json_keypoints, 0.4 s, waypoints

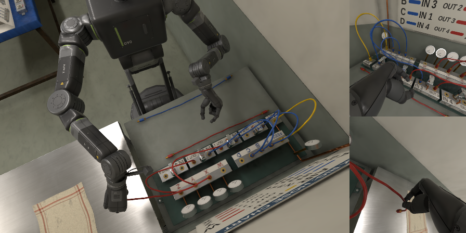R 687 -260 233, -8 -23 -97, 95 -31 0, 0, tips 15 38 126, 16 53 126, 6 45 62, -10 43 56, -22 42 51. L 483 180 184, 50 -48 -72, -69 -72 0, 13, tips 15 -27 124, 15 -66 125, 7 -43 74, -10 -40 66, -21 -39 60. Base. Camera 775 -21 1076, -37 7 -93, 34 94 -7
{"right": {"points": [696.5, -231.9, 348.9, 677.8, -257.0, 232.6, 696.8, -263.1, 232.6], "thumb": [14.9, 37.7, 125.6], "index": [16.3, 53.1, 126.1], "middle": [6.4, 45.3, 62.5], "ring": [-10.1, 43.4, 55.6], "little": [-22.0, 41.6, 50.6]}, "left": {"points": [422.8, 238.4, 270.4, 471.9, 168.6, 184.4, 494.6, 192.3, 184.4], "thumb": [15.3, -27.1, 123.9], "index": [15.1, -66.5, 125.3], "middle": [6.7, -43.3, 73.6], "ring": [-9.7, -40.3, 65.9], "little": [-21.5, -39.3, 59.7]}, "base": [0.0, 0.0, 0.000]}

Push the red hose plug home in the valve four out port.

{"right": {"points": [696.8, -232.0, 348.7, 678.0, -257.0, 232.4, 697.0, -263.2, 232.4], "thumb": [18.8, 73.1, 107.9], "index": [23.3, 19.0, 107.9], "middle": [6.4, 44.6, 62.7], "ring": [-10.3, 43.7, 55.4], "little": [-21.6, 41.6, 50.6]}, "left": {"points": [422.7, 238.3, 270.4, 471.9, 168.5, 184.5, 494.6, 192.2, 184.5], "thumb": [15.8, -26.4, 123.9], "index": [15.1, -66.2, 125.7], "middle": [6.7, -43.4, 73.8], "ring": [-9.7, -40.4, 65.8], "little": [-21.3, -39.3, 59.8]}, "base": [-0.1, -0.2, 0.000]}
